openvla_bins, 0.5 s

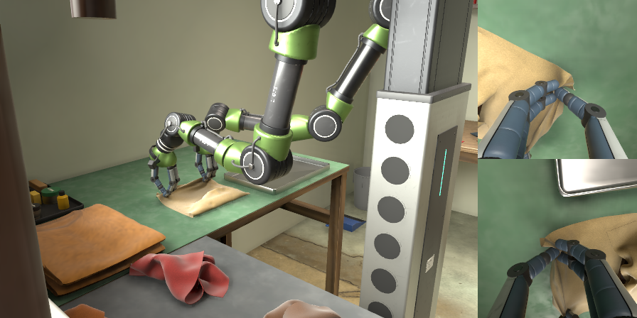R -117 62 1475, 1 95 30, 71 20 -67, 0, tips 0 -6 146, 12 5 147, -12 6 147. L -238 103 1345, 1 95 31, -93 -10 35, 0, tips 0 4 146, 12 -6 147, -12 -7 147. Base. Camera 534, -1 -95 -30

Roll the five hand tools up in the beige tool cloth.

130 118 123 128 128 128 0 128 128 128 128 128 128 128 128 128 130 118 123 128 128 128 0 128 128 128 128 128 128 128 128 128 128 128 128
